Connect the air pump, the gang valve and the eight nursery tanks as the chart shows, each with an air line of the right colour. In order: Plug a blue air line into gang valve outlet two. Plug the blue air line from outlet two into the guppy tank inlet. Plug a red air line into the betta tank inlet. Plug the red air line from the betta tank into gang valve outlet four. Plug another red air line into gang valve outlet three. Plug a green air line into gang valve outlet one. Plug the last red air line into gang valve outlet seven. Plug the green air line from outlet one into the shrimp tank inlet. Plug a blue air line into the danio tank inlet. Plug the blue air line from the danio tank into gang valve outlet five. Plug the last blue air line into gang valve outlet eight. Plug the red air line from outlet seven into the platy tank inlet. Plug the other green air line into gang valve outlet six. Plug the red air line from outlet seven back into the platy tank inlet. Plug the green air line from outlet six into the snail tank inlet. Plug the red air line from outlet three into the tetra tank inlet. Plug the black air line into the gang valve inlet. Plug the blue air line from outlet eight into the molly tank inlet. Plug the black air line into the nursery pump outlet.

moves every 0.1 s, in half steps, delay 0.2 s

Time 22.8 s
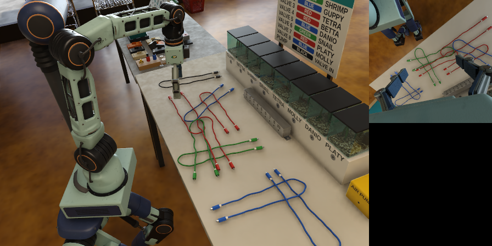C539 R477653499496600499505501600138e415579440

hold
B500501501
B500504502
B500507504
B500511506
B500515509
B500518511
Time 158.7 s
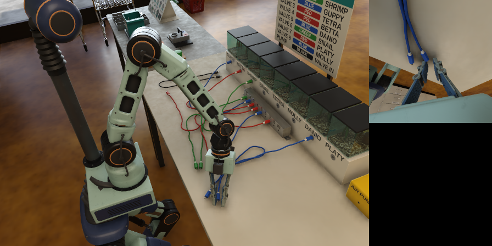C539 R506723418491594467596500472019e462586448

hold
hold
hold
hold
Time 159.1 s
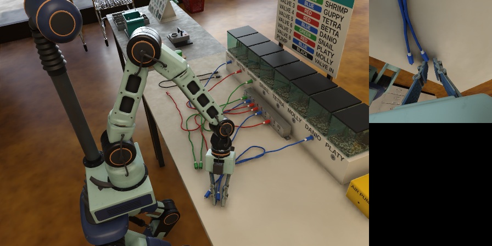C539 R506723418491594467596500472019e462586448

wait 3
R500502500501500502481
R500500500
R500492500
R500480500
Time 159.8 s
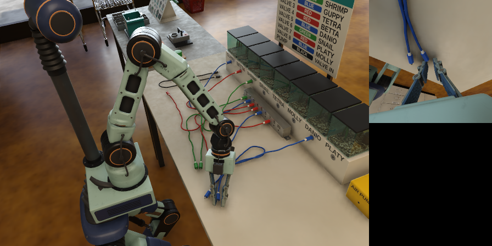C539 R506723418490594467596500472018e462586448

R500466500
R500454500
R500448500
R502446499
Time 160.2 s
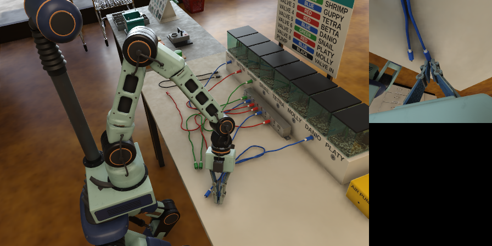C539 R505719418490594468596501472004e458585447

R502446499
R500452500
R500470500
hold
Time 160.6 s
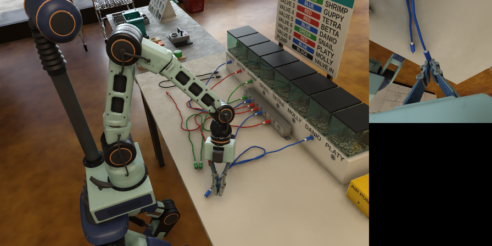C539 R506707418490594468596500472004e449581444

hold
hold
hold
hold
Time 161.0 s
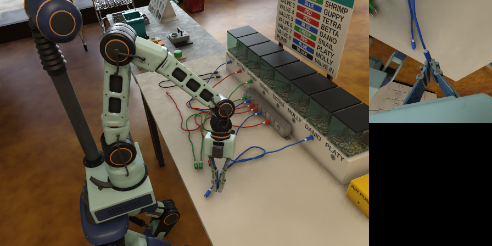C539 R506704418490594467596501472004e446580443

R502518496
R501538492
R502554489
R503560490
R503556493
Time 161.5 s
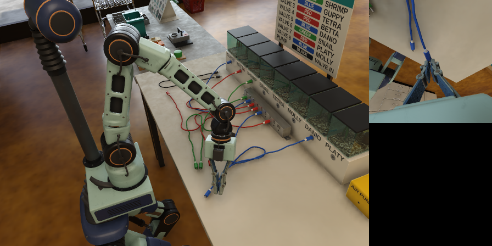C539 R506708417489594467596501472004e450581444

R501548494
R500536497
R500524500500498497524
R501512502
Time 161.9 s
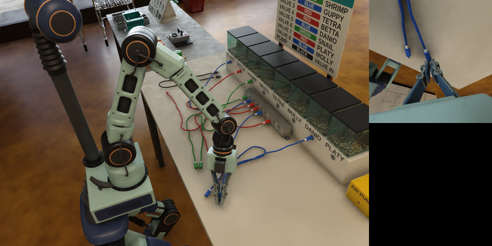C539 R506720415489594467596501472004e460585447

R500502500500500500500
hold
hold
hold
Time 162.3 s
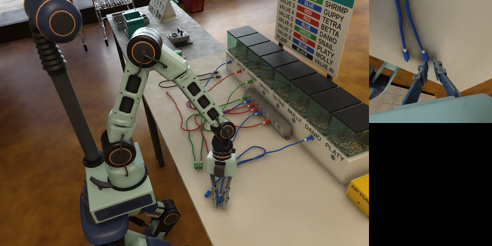C539 R506723415490594467596500472025e462586448

R500498500
R500488500
R501478504
R504478517
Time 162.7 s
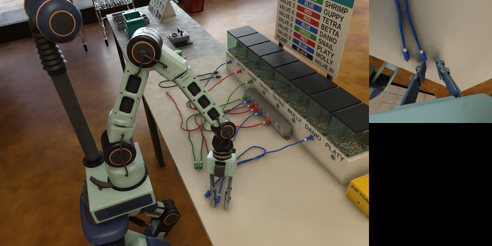C539 R506723415490594467596500472030e462586448

R509484530
R510486532
R507488524
R503492515
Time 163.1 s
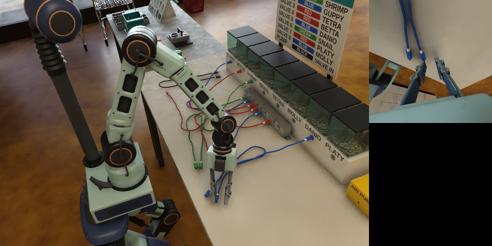C539 R507719419490594467596500472030e459585448

hold
R501500502
hold
hold
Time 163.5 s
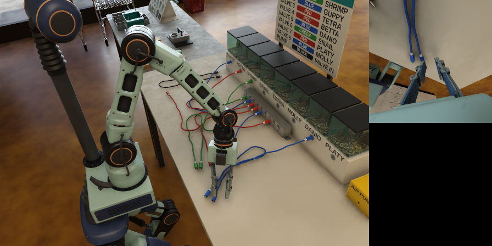C539 R508717422490594467596500472030e458585449

hold
hold
hold
hold
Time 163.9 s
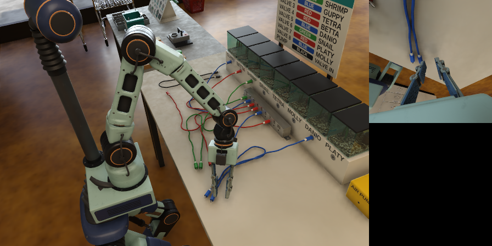C539 R508717422490594467596500472030e458585449

hold
hold
hold
hold
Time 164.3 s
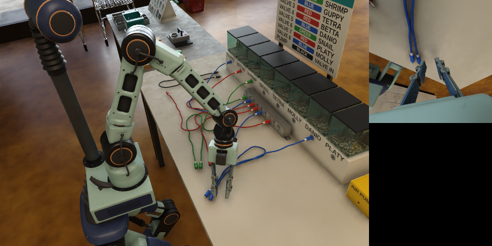C539 R508717422490594467596500472030e458585449

hold
R501480504500494500500
R504458512502484499485
R511442529504460499500
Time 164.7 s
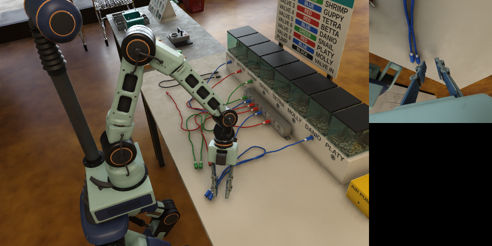C539 R508717422490594467596500472030e458585449

R519436543506438501500
R523442553507428500500
R523456553508426501500
R523468553507426503500
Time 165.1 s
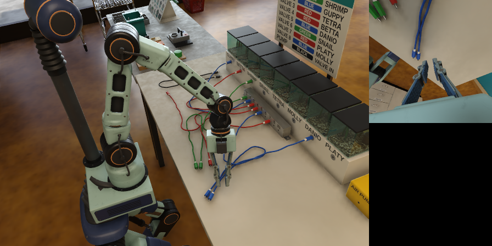C539 R511705428500595468600500500015e446580445

R523476553505424504500
R524484551505424504500
R526488550506424505500
R526492550506424505500
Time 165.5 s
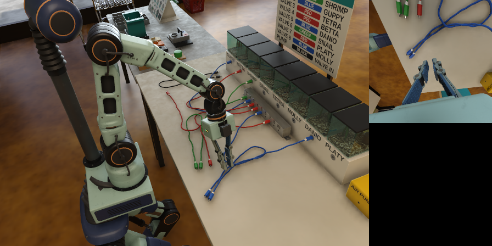C539 R516698440514596477584500554015e436578442

R526498550505424507500
R527504552503424505500
R527510552502424506500
R527514555502422506500
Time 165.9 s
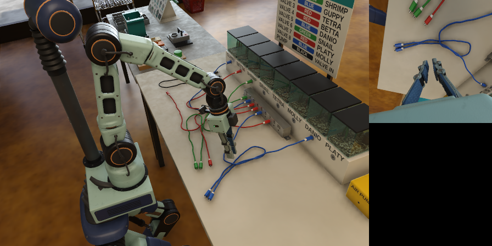C539 R521696451519598491541501591015e437578442

R529520555500424507500
R529528555499424506500
R529538555499424506500
R527552552499428506500
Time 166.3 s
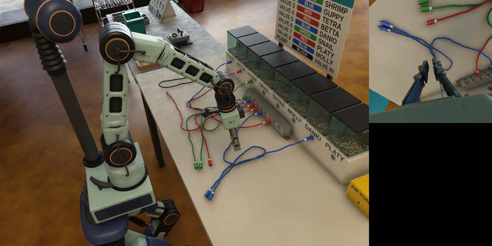C539 R528699462516599502486500599015e446580445

R522562545498436504500
R513556528498458501500
R505540511500482500500
R501520502500494500500
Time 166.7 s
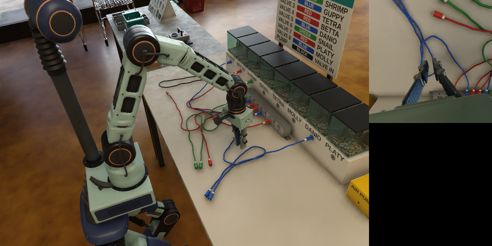C539 R534710474508599507437500578015e461586449

R500508500
R500502500
hold
hold
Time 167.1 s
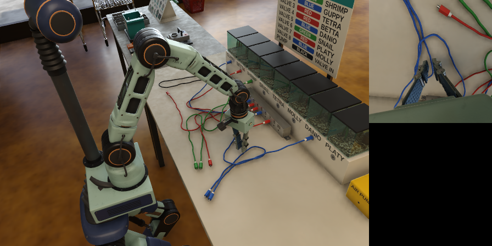C539 R535715475507599507431500572015e466588450

R500502500500498500500
R498504501500496500500
R498506501500492500500
R497506502500490500500
R498506501
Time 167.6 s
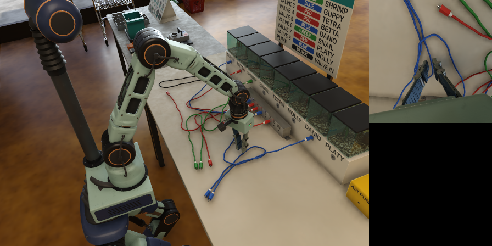C539 R534716475507599507430500571015e466589450

R498508501
R500510500
R500510500
R500510500
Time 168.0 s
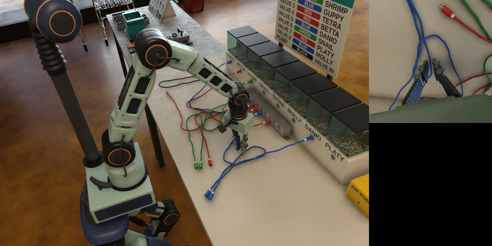C539 R534717475507599508427500568015e467589450

R500512500
R500512500
R500510500
R500510500
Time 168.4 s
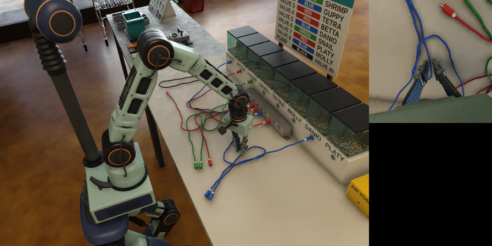C539 R534720476507599508427500568015e468590450

R500510500
R500510500
R500510500
R500512500
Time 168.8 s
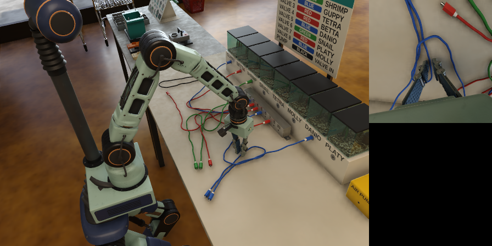C539 R534722476507599508427500568015e470591451

R500512500
R500510500
R500500500
hold
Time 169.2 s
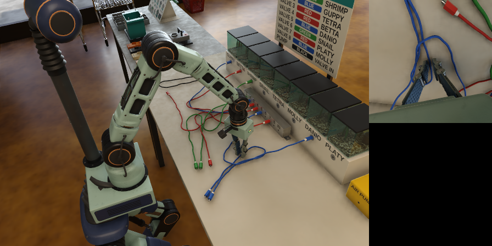C539 R534724476507599508427500568015e471591451

hold
hold
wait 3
R500502500500498500492
R500502500500498500492
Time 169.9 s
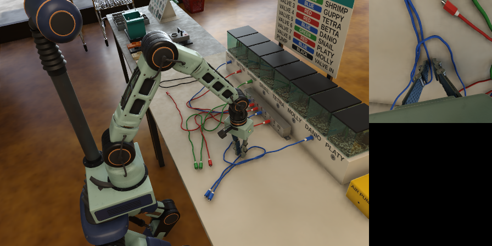C539 R534724476507599508427500568015e471591451

R500502500500500500486
hold
hold
hold
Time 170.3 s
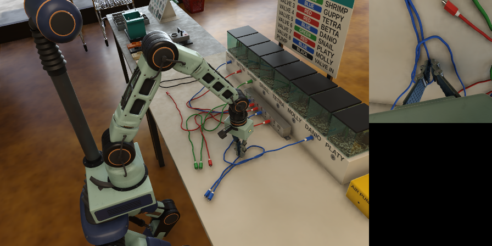C539 R534724475507599508426500567005e471591451

hold
hold
R500490500500502500500
R498478504500506500500
R496470515500518500500
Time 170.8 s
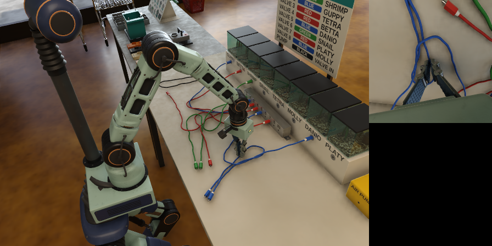C539 R534724475507599508426500568005e471591451

R493472525500530500500
R494494529500534500500
R493522525500532500500
R496530515500522500500
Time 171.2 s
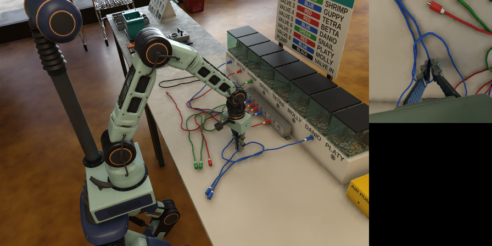C539 R533718479508599507438500579005e467589453

R497522507
R500510503
R500504500500500500533
R500500500
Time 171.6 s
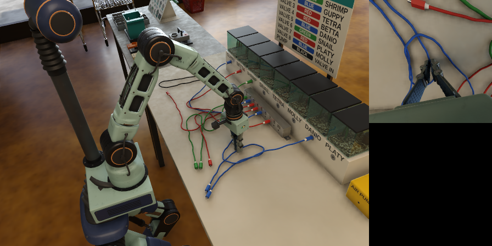C539 R532723482509599505449500586005e468591457

hold
hold
hold
hold
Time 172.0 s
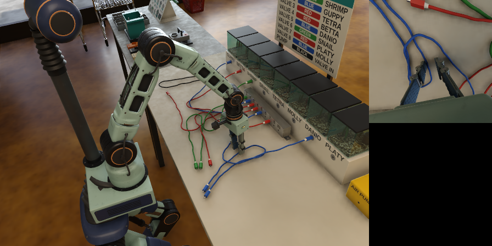C539 R532724482509599505449500586036e468591457

R500498500
R500480500
R500458500
R500442500
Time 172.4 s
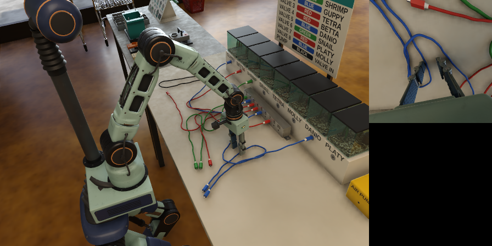C539 R532723482509599505449500586038e468591457

R500438500
R500458500
R500484500
R500498500
